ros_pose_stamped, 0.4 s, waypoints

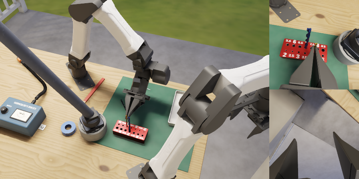R 395 -296 116, 0 2 -100, 1 100 2, 75. L 113 -60 79, -62 -51 -59, -64 77 0, 3. Camera -107 -538 819, 31 58 -75, 88 -48 -2
right_pose: {position: {x: 0.3953, y: -0.2963, z: 0.1157}, orientation: {x: 0.005, y: 1.000, z: 0.011, w: 0.002}}
right_gripper: {position: 0.0750}
left_pose: {position: {x: 0.1130, y: -0.0596, z: 0.0787}, orientation: {x: 0.303, y: -0.839, z: 0.152, w: 0.426}}
left_gripper: {position: 0.0026}

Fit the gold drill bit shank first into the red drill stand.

left_pose: {position: {x: 0.1127, y: -0.0596, z: 0.0757}, orientation: {x: 0.303, y: -0.839, z: 0.148, w: 0.426}}
left_gripper: {position: 0.0000}
